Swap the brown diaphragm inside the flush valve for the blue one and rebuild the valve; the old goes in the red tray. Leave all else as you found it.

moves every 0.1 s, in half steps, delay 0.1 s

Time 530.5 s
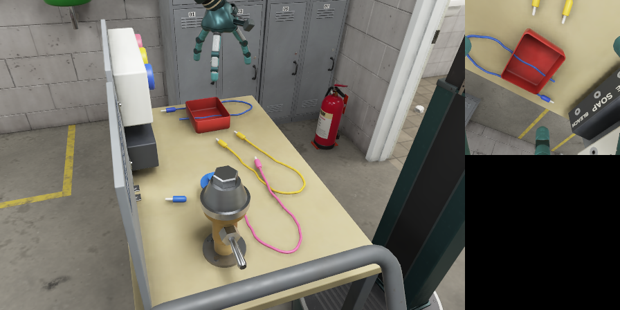C537 R494588480500600500408500461148t500416653i573542653m427542653e538510453

hold
R500494500
R500480500e500480500
R500464500e500464500
R500456500e500454500
R503460499e500458500
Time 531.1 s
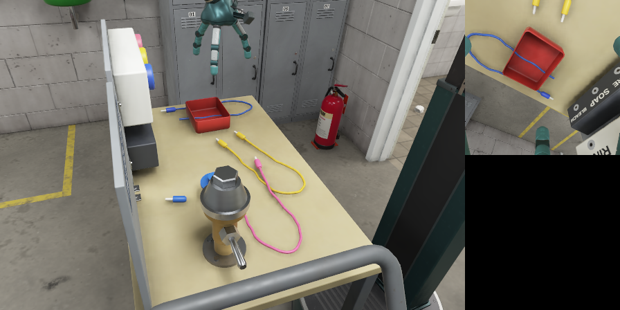C537 R494581480500600500408500461148t500416653i573542653m427542653e538504453

R501472498e500474500
R500490500
hold
hold
hold
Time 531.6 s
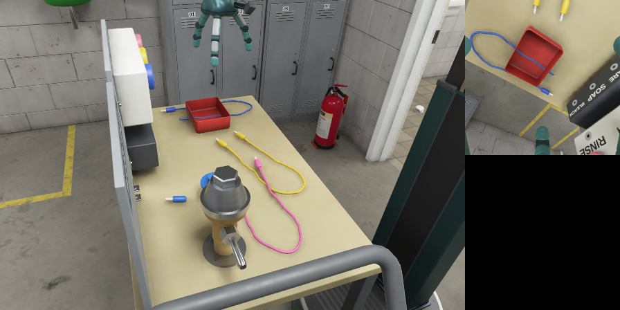C537 R494578480500600500408500461148t500416653i573542653m427542653e538501453

hold
hold
R498498499500494500500
R491500499497484501500
R486500500496474499500
R486500500497464498500e504548491
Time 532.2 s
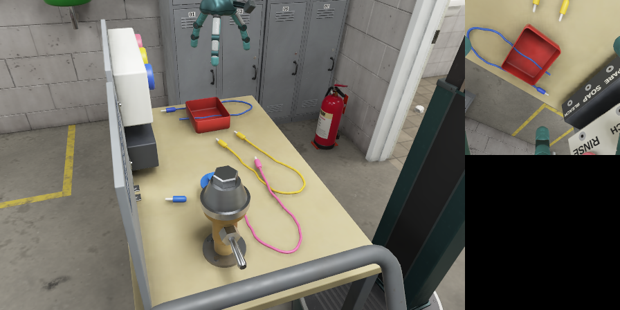C537 R493578480500600498413499451148t500416653i573542653m427542653e538504453

R487498498497458498500e504548488
R491496499498456496500e508552488
R498494499497458493500
R506492499500464493500
R507492500500472493500
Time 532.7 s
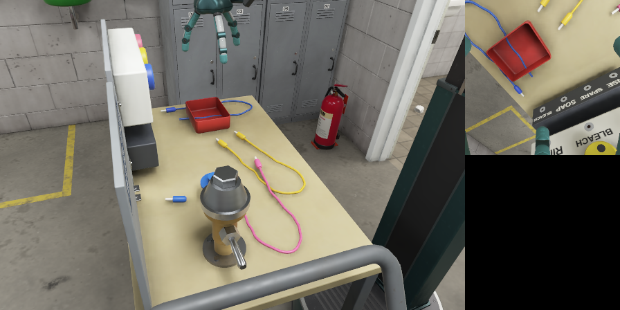C537 R491577479505600497434501424148t500416653i573542653m427542653e539514450

R506498499501484496500
R502498501501492498500
R500500500500498500500
R500500500
hold
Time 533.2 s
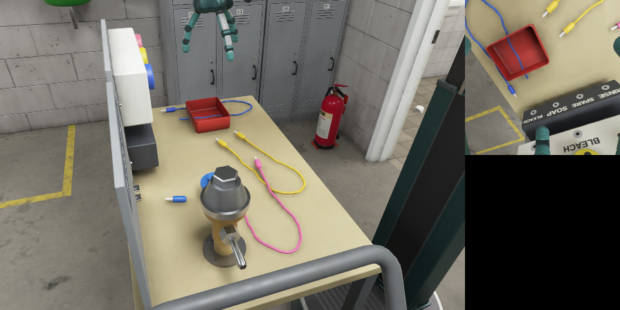C537 R492576479508600498443503418148t500416653i573542653m427542653e541519449

Rt500502500i499499500m501499500
R501500496500494500500t500507500i494497500m506497500
R501498491501488498500t500512500i490494500m510494500
R501496484499478497500t500511500i490494500m510494500
R503496475501468496500t500508500i491495500m509495500
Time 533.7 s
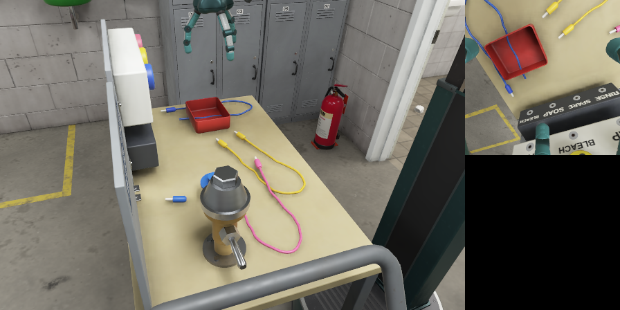C537 R492576478509600498448503415133t500425653i565537653m435537653e542522448

R505498465501464496500t500505500i491495500m509495500
R506498456499464497500t500504500i491495500m509495500
R506498446500462500500t500505500i491495500m509495500
R507500437500462500500t500507500i491495500m509495500
R506500429500462500500t500508500i490494500m510494500
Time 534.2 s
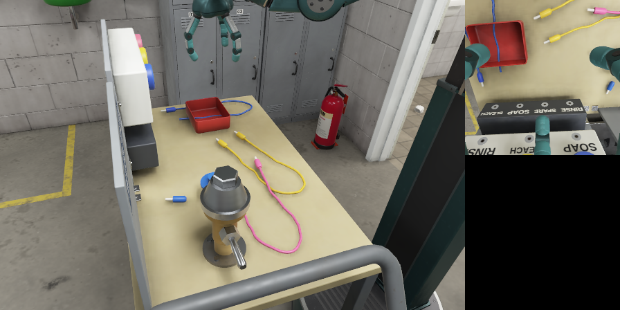C537 R494575467511599502479504402107t500434653i552530653m448530653e546534440

R506500421500464500500t500509500i490494500m510494500
R507500412500464500500t500508500i490494500m510494500
R507502405499462502500t500508500i490494500m510494500
R507500398498462503500t500508500i490494500m510494500
R508500394496464502500t500509500i495497500m505497500
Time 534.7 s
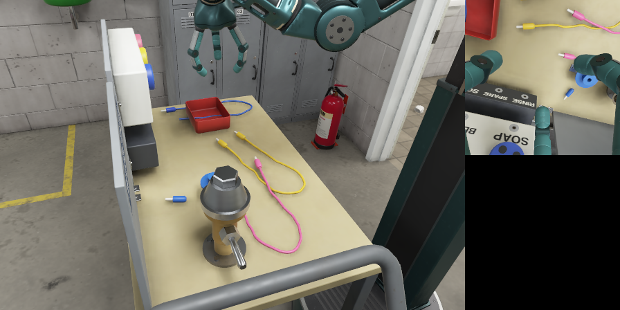C537 R495575442508600506518504402073t500449653i536521653m464521653e554547424

R509500392497466501500t500512500i496498500m504498500
R509500392497468501500t500512500
R509500392496468502500t500506498i490494497m510494497
R509500392496468502500t500502500i499499500m501499500
R511500393497470501500t500502500
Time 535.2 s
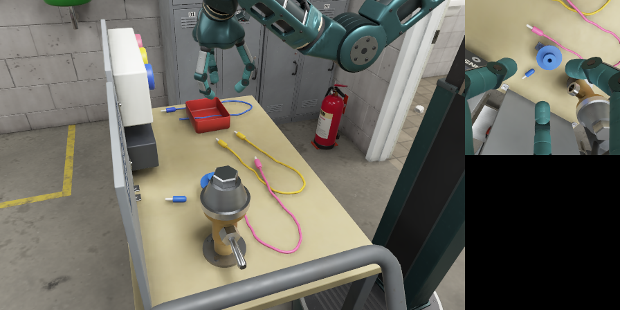C537 R497575416505600505544503410053t500462652i529516652m471516652e558549413

R509500392494472501500i504502501m496502501
R509500392494472501500
R509500392496470502500
R511500393496470502500
R511500393495472504500
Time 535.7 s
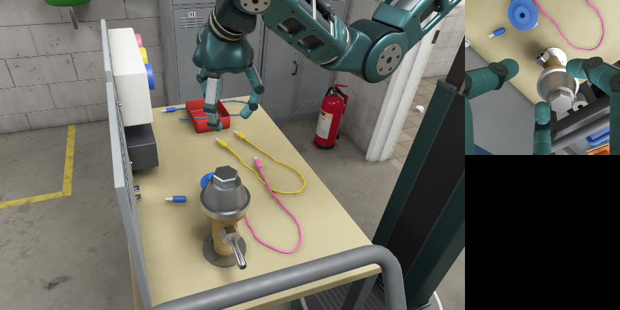C537 R500576387503600504567501425056t500464652i531518653m469518653e562549400

R512498401495474504500
R510500415496478502500
R509500438496484502500
R506498460496490502500
R501500481497494501500
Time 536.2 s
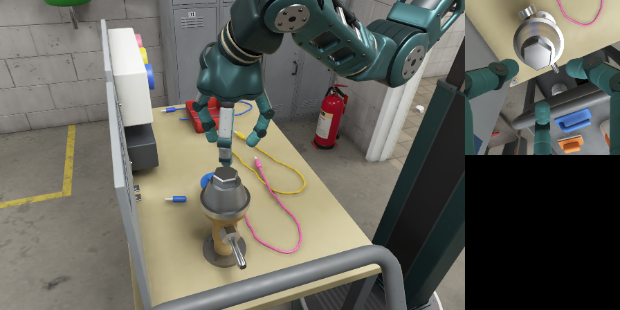C537 R503575364500600501580501440056t500464652i531518653m468518653e565546388

R499500494
hold
hold
R499504504500506500500
R498508506500514500500
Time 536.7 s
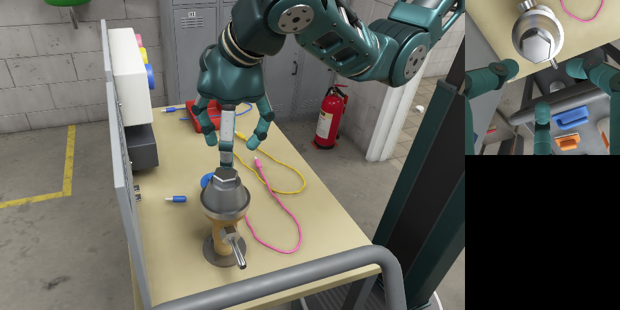C537 R503575363500600500581500441056t500464652i531518653m468518653e565545388

R496514509500522500500
R495518511500530500500
R495520514500534500500
R496522512500536500500
R496522512500536500500
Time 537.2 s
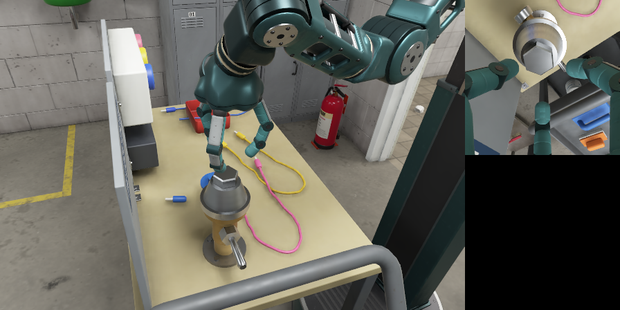C537 R502580366500600500564500423056t500464652i531518653m468518653e564544388

R496522509500534500500
R498522506500534500500
R499520502500534500500
R499514502500526500500
R500510500500516500500
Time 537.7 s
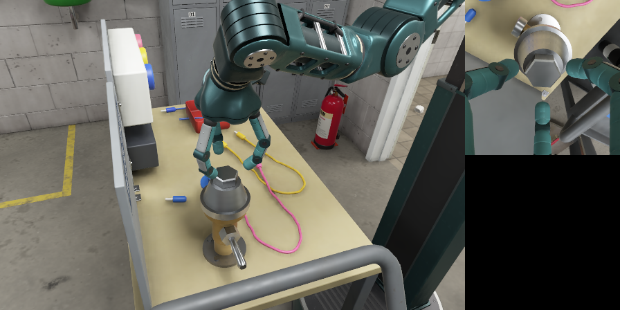C537 R501585368500600500537500407056t500464652i531518653m468518653e561541388

R500506500500508500500
hold
hold
R500506500t500503500i497498500m503498500
R501512498t500504499i495497499m505497499
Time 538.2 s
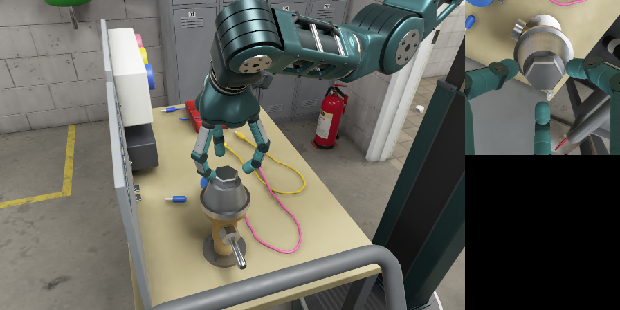C537 R501587368500600500532500405055t500464652i531518653m469518653e561540388

R501518498t500513496i484491494m516491494
R499520497t500502499i498499499m502499499
R499518497t500508498i490494497m510494497
R499516497t500495502i507504503m493504503
R501510498t500496502m493504503
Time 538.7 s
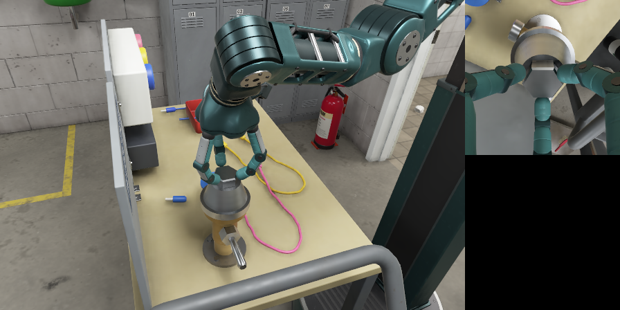C537 R501591367500600500532500405035t500473650i522513650m478513650e561540388

Rt500494502i507504503m491505504
Rm496502501
Rt500502500i498499500m502499500
Rt500509500i492495499m509495499
Rt500512500i489493499m511493499
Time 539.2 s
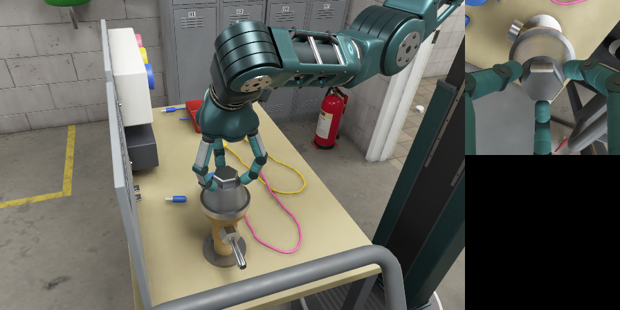C537 R501592367500600500532500405047t500469652i528516653m472516653e561540388

Rt500503500i498499499m503498499
Rt500509496i488493495m512493494
Rt500522488i473484482m528484482
Rt500533480i461477469m540477469
Rt500530482i464479473m537479473
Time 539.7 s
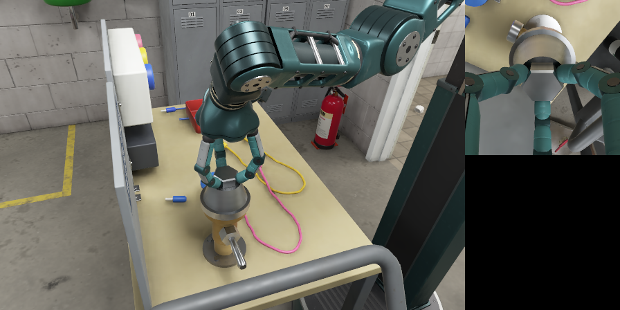C537 R501592367500600500532500405033t500475652i521512651m478513651e561540388

R500498500500496500500t500524488i470483481m530483481
R500498500500478500500t500522489i472484483m528484483
R500498500500458500500t500523488i471483481m530483481
R500498500500442500500
R500498500500432500500t500522489i472484483m528484483
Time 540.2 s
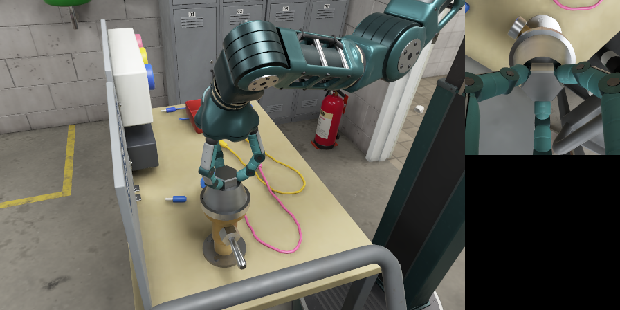C537 R501592367500600500551500414033t500475651i521512651m478513651e563543389

R500498500500424500500
R500498500500420500500
R500498500500420500500
R500498500499420502500
R500498500499422502500
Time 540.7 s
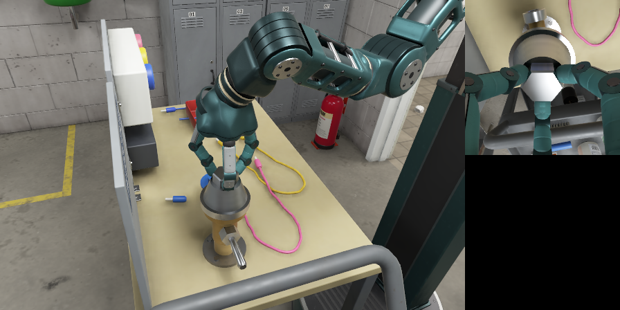C537 R501592367501600500594500467033t500475651i521512651m478513651e570553395

R500498500500426500500
R501498498500436500500
R501498498500446500500t500517492i478487488m522487488
R500498500500468500500t500506498i492495497m508495497
R500498500498488499500t500499500i501500500m499500500
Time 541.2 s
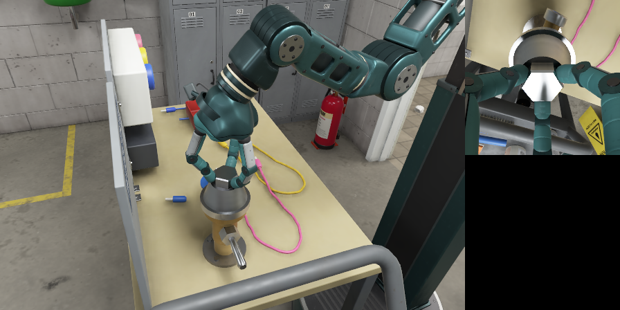C537 R501592367500600500597500525033t500475651i521512651m478513651e572558401

Rt500499500
R501500498500500500500t500499500i501501500m499501500
Rt500498500i501501500m499501500
Rt500496500i503501500m497502500
Ri502501499
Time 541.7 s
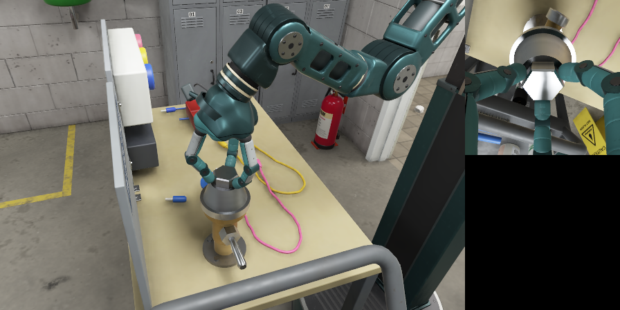C537 R501592367500600500596500527039t500472652i524514652m476514652e572558401

Rt500498500
Rt500499500i502501500
Rt500499500i502501501m498501500
Rt500498500i502501501
Ri502501501
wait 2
R500500500500544500500t500499500i502501500m499501500
